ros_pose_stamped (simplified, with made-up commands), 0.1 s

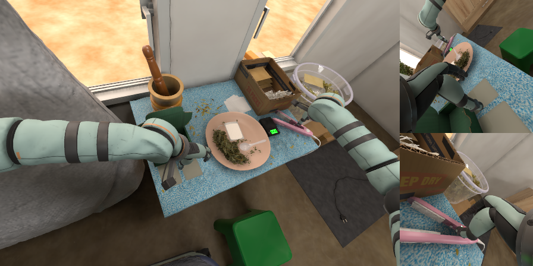R 592 -623 35, 2 -5 -100, 42 -91 5, 12, tips 12 18 103, 14 48 105, 5 37 53. L 499 -124 60, -1 0 -100, -15 99 0, 67, tips 13 1 105, 18 -79 105, 4 -79 106. Base. Head -17 30. Camera 342 -29 534, 46 -26 -85, -25 -96 15
right_pose: {position: {x: 0.5921, y: -0.6225, z: 0.0351}, orientation: {x: 0.976, y: 0.216, z: 0.004, w: 0.026}}
right_gripper: {position: 0.0120}
right_thumb: {thumb_x: 0.0116, thumb_y: 0.0179, thumb_z: 0.1028}
right_index: {index_x: 0.0142, index_y: 0.0478, index_z: 0.1045}
right_middle: {middle_x: 0.0053, middle_y: 0.0373, middle_z: 0.0534}
left_pose: {position: {x: 0.4987, y: -0.1243, z: 0.0603}, orientation: {x: 0.076, y: -0.997, z: -0.001, w: 0.006}}
left_gripper: {position: 0.0671}
left_thumb: {thumb_x: 0.0128, thumb_y: 0.0005, thumb_z: 0.1048}
left_index: {index_x: 0.0176, index_y: -0.0791, index_z: 0.1050}
left_middle: {middle_x: 0.0036, middle_y: -0.0794, middle_z: 0.1057}
base: {forward: 0.0000, left: 0.0000, turn_left: 0.000}
head: {pan: -0.301, tilt: 0.519}

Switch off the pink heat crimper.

right_pose: {position: {x: 0.5906, y: -0.6223, z: 0.0508}, orientation: {x: 0.963, y: 0.268, z: -0.008, w: 0.031}}
right_gripper: {position: 0.0093}
right_thumb: {thumb_x: 0.0126, thumb_y: 0.0230, thumb_z: 0.1039}
right_index: {index_x: 0.0132, index_y: 0.0537, index_z: 0.1045}
right_middle: {middle_x: 0.0053, middle_y: 0.0358, middle_z: 0.0575}
left_pose: {position: {x: 0.4986, y: -0.1243, z: 0.0602}, orientation: {x: 0.076, y: -0.997, z: -0.001, w: 0.006}}
left_thumb: {thumb_x: 0.0129, thumb_y: 0.0004, thumb_z: 0.1048}
left_index: {index_x: 0.0175, index_y: -0.0788, index_z: 0.1058}
left_middle: {middle_x: 0.0037, middle_y: -0.0790, middle_z: 0.1057}
base: {forward: 0.0001, left: 0.0000, turn_left: 0.000}
